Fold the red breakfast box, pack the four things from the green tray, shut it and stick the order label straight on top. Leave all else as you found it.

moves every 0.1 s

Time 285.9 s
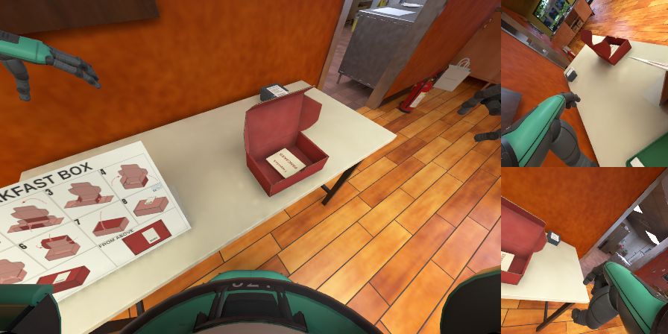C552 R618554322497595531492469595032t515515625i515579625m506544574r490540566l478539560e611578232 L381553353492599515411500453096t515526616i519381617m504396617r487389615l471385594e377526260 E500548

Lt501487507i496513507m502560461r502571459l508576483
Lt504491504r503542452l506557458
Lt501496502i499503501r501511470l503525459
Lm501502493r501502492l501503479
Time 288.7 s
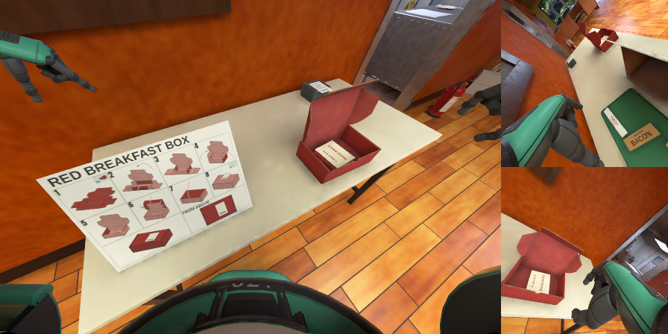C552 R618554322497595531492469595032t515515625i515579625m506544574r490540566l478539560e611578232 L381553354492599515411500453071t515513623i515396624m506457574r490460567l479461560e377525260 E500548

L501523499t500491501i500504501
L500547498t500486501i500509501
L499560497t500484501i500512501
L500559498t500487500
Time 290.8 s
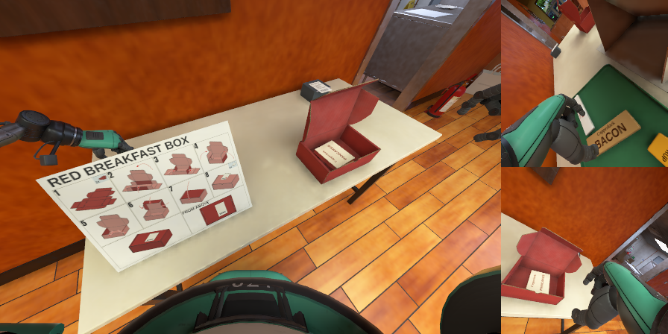C552 R618554322497595531492469595032t515515625i515579625m506544574r490540566l478539560e611578232 L382614352492598515411500454039t515490624i515416625m506457574r490460566l478461560e377540259 E500548

L499527497
L498534496
L498532497
L499526498500501500500
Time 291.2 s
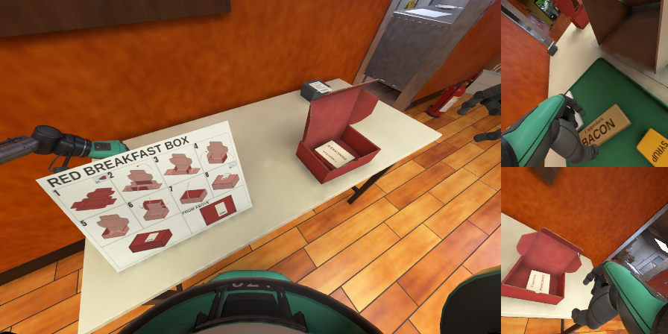C552 R618554322497595531492469595032t515515625i515579625m506544574r490540566l478539560e611578232 L381626350492598515411500454039t515490624i515416625m506457574r490460566l478461560e379545262 E500548

L500519499
L500515500
L500514500
L500515499500500500500
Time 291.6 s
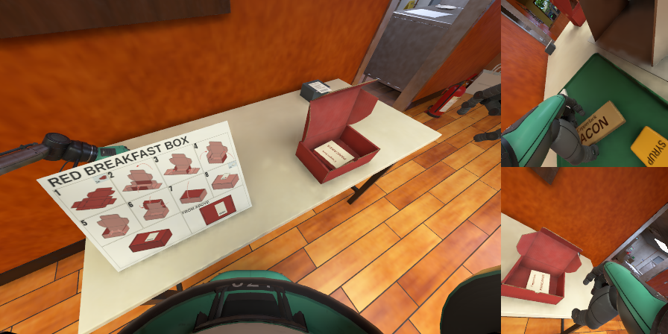C551 R618554322497595531492469595032t515515625i515579625m506544574r490540566l478539560e610578232 L380631351491598516411499454040t515491624i515416625m506457574r490460566l478461560e380548264 E500548

hold
Lt500499501i500499501
Lt500498501
L498513499t500494501i500504501
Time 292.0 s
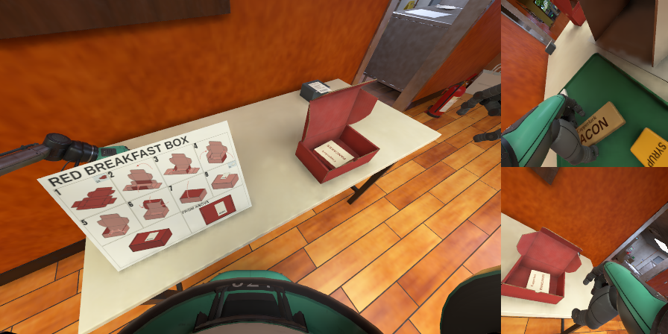C551 R618554322497595531492469595032t515515625i515579625m506544574r490540566l478539560e610578233 L381631351491598516411499454040t514492624i515417625m506457574r490460566l478461560e380547264 E500548

L498507499i500505500
L498501499t501495500
L499500500i501505500
Li501505500
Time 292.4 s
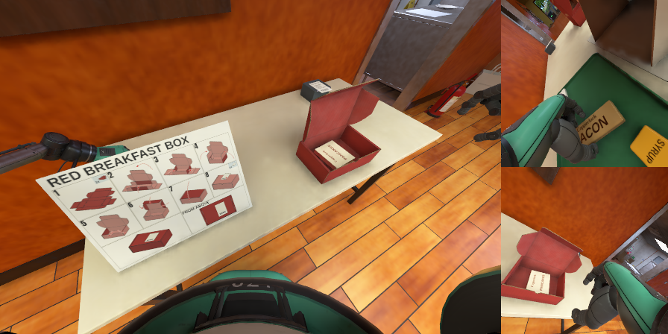C552 R618554322497595531492469595032t515515625i515579625m506544574r490540566l478539560e611578231 L381631350491598515411499454035t515489624i515421625m506457574r490460566l478461560e380547262 E500548

Lt500496500i500505500
Lt500496500i500505500
L500500500t500496500i500505500
Lt500495500i500505500
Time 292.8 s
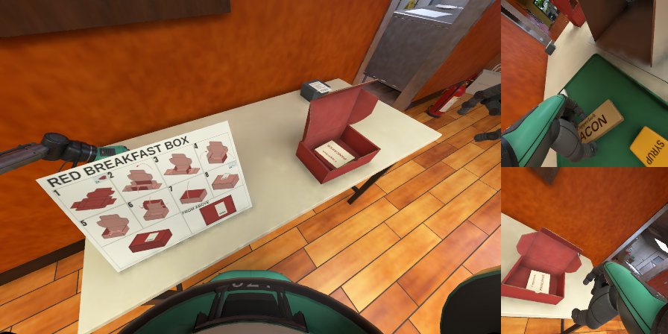C552 R618554322497595531492469595032t515515625i515579625m506544574r490540566l478539560e611578232 L381631350492598515411500454029t515486624i515426625m506457574r490460566l478461560e380547263 E500548

Li500505500
Lt500495500i500505500
L500499500t501494499i501506499m500500499r500500499
L500491500t502487498i502513497m500500497r500500497l501500497
L499479500t502481497i503519495e495487495
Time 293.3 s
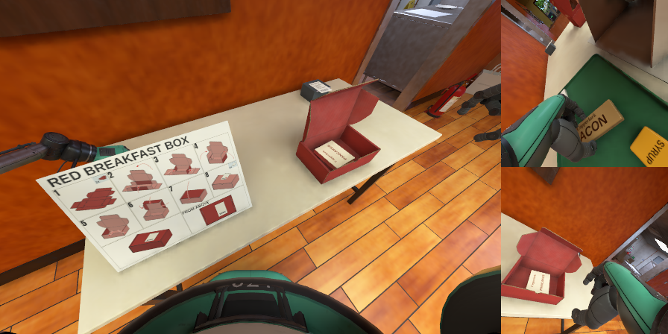C552 R618554322497595531492469595032t515515625i515579625m506544574r490540566l478539560e611578232 L381629350492598515411500454026t515484624i515428625m506457573r490460565l478461559e380546262 E500548

L498463502t501484497i502515496m500500497r500500497
L498451504t500490499i500509498m500500497r500500497l501499497
L498444504t500492499i500508499m500500497r500500497
L499441503m500500497r500500497
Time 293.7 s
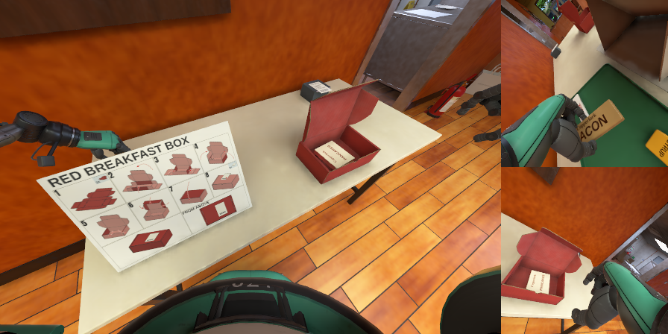C552 R618554322497595531492469595032t515515625i515579625m506544574r490540566l478539560e611578232 L380611352492598516411500454026t515483624i515428625m506457569r490460562l479460555e377539259 E500548

L499441502m500500497r500500497l500500498
L499441501t500490499i501511498m500500497l500500498
L499441501t501488498i502513497m500500497r500499497l500500498
L500441501499501501500t501486498i502514497m500500497l500499498
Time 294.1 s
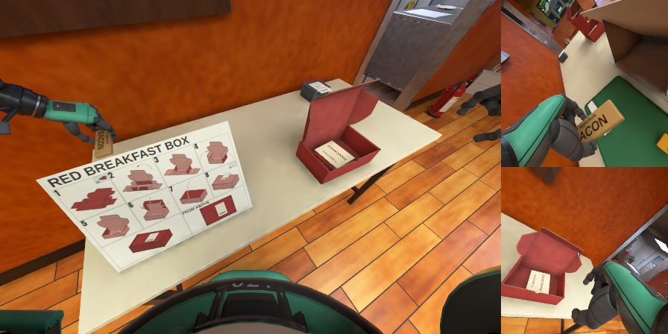C552 R618554322497595531492469595032t515515625i515579625m506544574r490540566l478539560e611578232 L380587352492598516411500454026t515483624i515429626m506457565r490460559l479460553e375534255 E500548

L500441501t501484497i502516496m500499498e501487502
L500442502t501482496i501517495r500499499e502484505
L502444502500500500500m500499499l500499499e503485508
L508450504t501488498i501511497r500499499
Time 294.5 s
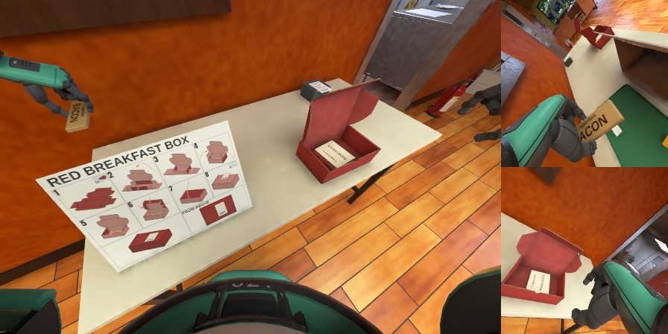C552 R618554322497595531492469595032t515515625i515579625m506544574r490540566l478539560e611578232 L380562352492598516411500455026t515483624i515429625m506456563r490459557l478459551e376528257 E500548

L526467511500499500500t501490499i502509498r499499499
L544485518499498500500t501493499i502507499r499499499
L554494522500498500500t500492499i501508499r499498499
L556496522500498500500
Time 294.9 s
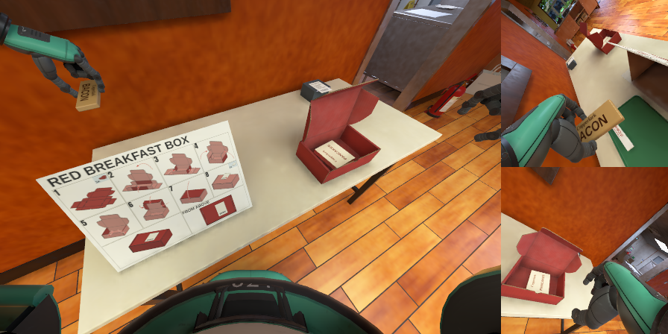C552 R618554322497595531492469595032t515515625i515579625m506544574r490540566l478539560e611578232 L396553359491598515412500453027t515484624i515428625m506455563r490458556l478458551e379525263 E500548

L555496520500497500500t500489499i501510498r500499500
L555497518500497500500t500492499i501508498e512493521
L556498514t501492499
L557499511501498500500t501490499i501510498
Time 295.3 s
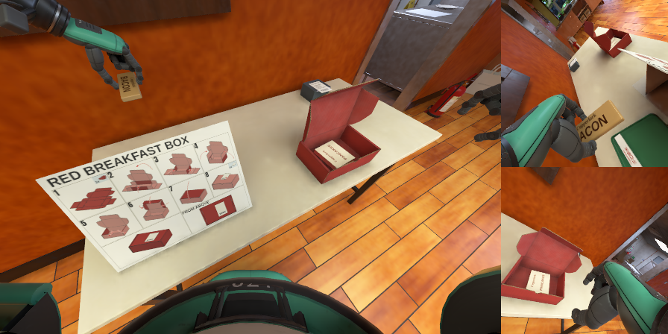C552 R618554322497595531492469595032t515515625i515579625m506544574r490540566l478539560e611578232 L419552367491599514414499450027t515484624i515428625m506455563r490457556l478458551e384523272 E500548

L558500509501497500500t501487499i501512498
L558500508500497500500t501485498i502514497
L557500505500498500500t501484497i502516496e517492519
L557501502500498500500t500490498i501510498
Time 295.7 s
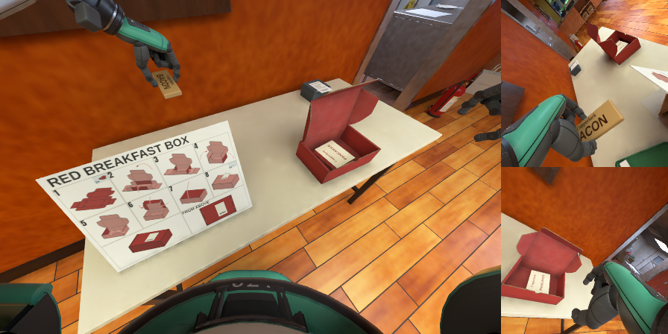C552 R618554322497595531492469595032t515515625i515579625m506544574r490540566l478539560e611578232 L443552370490599514416499446026t515483624i515428625m506455563r490457556l478458551e390522280 E500548

L558499497501497499500t501492499i501508499
L558501493501497499500t501493499i501507499
L557500492501497500500e520491517
L557500491500498500500t500493499e523489517
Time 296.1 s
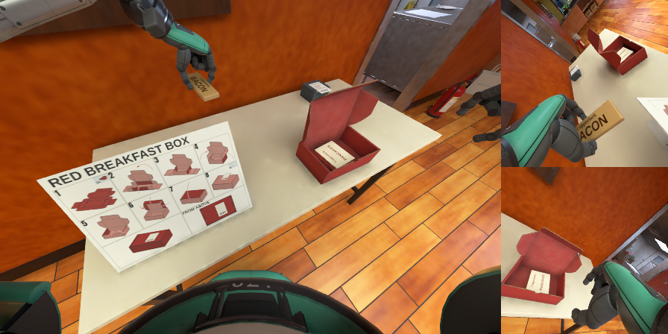C552 R618554322497595531492469595032t515515625i515579625m506544574r490540566l478539560e611578232 L467552369490598514418500443027t515483624i515428625m506455563r490457556l478458551e398519287 E500548

L556500486500498500500t500492499i501509498
L555499481500497500500t500493499i501508498
L553500476500497500500
L552500475500497500500t500491499e524489511
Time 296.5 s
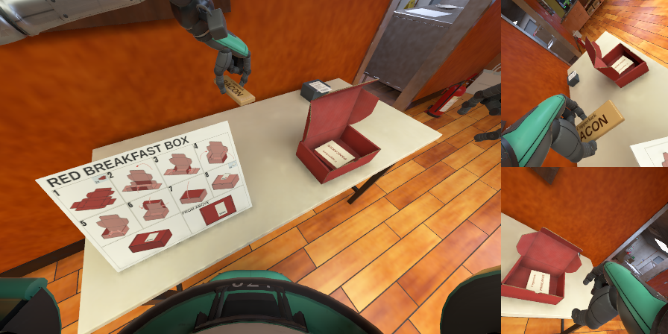C552 R618554322497595531492469595032t515515625i515579625m506544574r490540566l478539560e611578232 L490552362489598513420499440027t515484624i516429625m506455563r490457556l478458551e408515293 E500548

L550502473500497500500t501489499i501510499e525488510
L549504470501497500500t501487498i501512498e526488509
L546508466t501485498i501514497
L543510463500498499500t501488498i501512497
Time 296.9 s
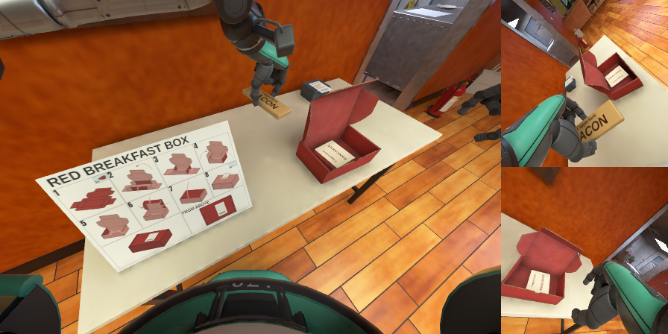C552 R618554322497595531492469595032t515515625i515579625m506544574r490540566l478539560e611578232 L511554349488598514422500437026t515483624i515428625m506455563r490457556l478458551e419510297 E500548

L541512462500497500500t501486498i501514497
L538512464500497500500t501484497i502515496
L524508477500498500500t501486498i502514497
L509503491t501484497i502515496
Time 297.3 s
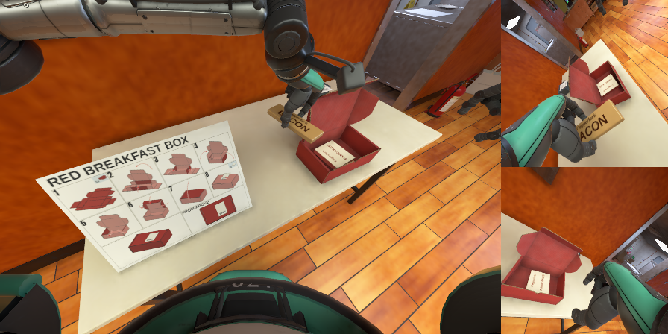C552 R618554322497595531492469595032t515515625i515579625m506544574r490540566l478539560e611578232 L526559336488598513425500434026t515483624i515429625m506455563r490457556l478458551e429509300 E500548

Lt501486498i502513497
Lt501492499i501508498
L499499500t501493499i501507499
hold
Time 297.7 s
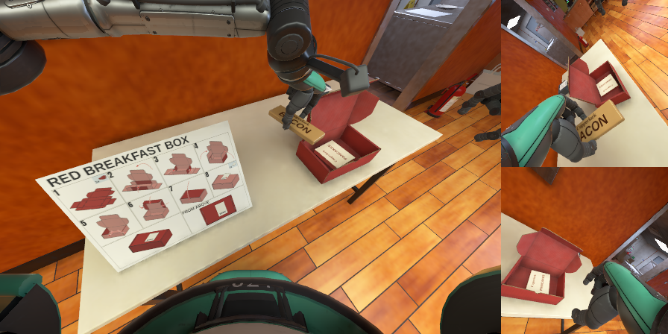C552 R618554322497595531492469595032t515515625i515579625m506544574r490540566l478539560e611578232 L526559336488598513425500434026t515483624i516428625m506455563r490457556l478458551e429509300 E500548

L501499500t500492499i500508499
L501499500t500490499i501510498
Lt500488498i501512497
Lt500493499i501508498
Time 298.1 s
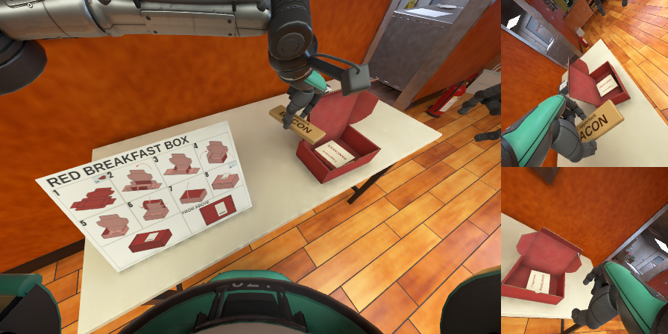C552 R618554322497595531492469595032t515515625i515579625m506544574r490540566l478539560e611578232 L526558336488598513425500434026t515483624i515429625m506455563r490457556l478458551e429509300 E500548

Li501507499
Lt501491499i501508499
Lt501488499i501511498 B501497499
Lt501486498i501513497 B504487497
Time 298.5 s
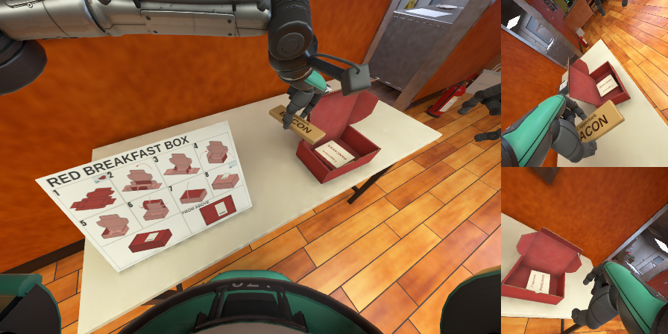C552 R618553322497595531492469595032t515515625i515579625m506544574r490540566l478539560e612578232 L526558336488598513425500434027t515484624i515428625m506455563r490457556l478458551e430509300 E500548

Lt501488499i501511498 B509473494
Lt501493499i501507499 B514460492
B518450489
B519443487
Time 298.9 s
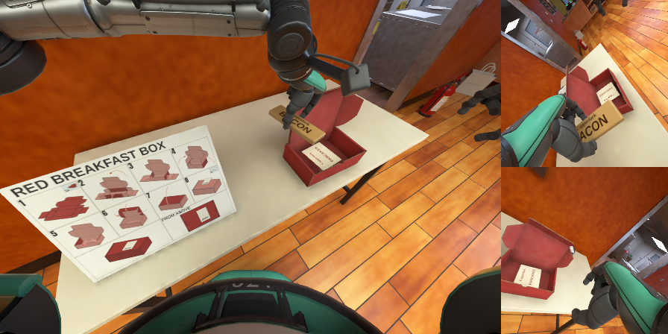C552 R618553322498595531492469595032t515515625i515579625m506544574r490540566l478539560e612578232 L526558336489598513425500434027t515484624i515428625m506455563r490457556l478458551e430509300 E500548

B520442487
B519445488
L497498498 B516452489
B512462492
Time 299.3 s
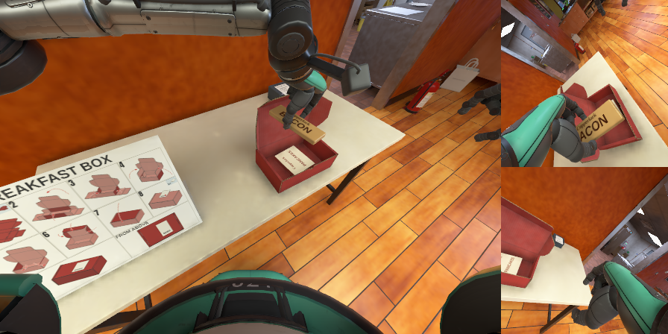C552 R618554322497595531492469595032t515515625i515579625m506544574r490540566l478539560e610578231 L526559336488598513425499434027t515484624i515428625m506455563r490457556l478458551e429509299 E500548

B509475495
hold
hold
hold
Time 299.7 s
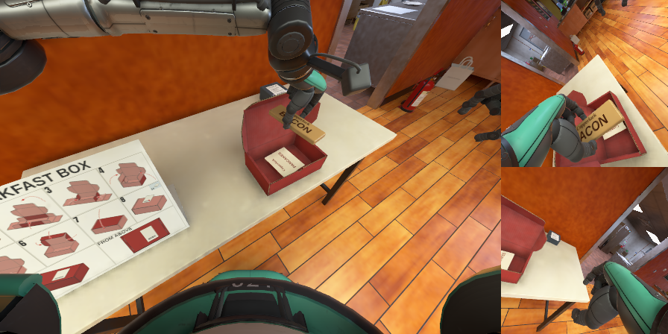C552 R618554322497595531492469595032t515515625i515579625m506544574r490540566l478539560e610578231 L526558336488598513425499434027t515484624i515428625m506455563r490457556l478458551e429509299 E500548

hold
hold
hold
hold
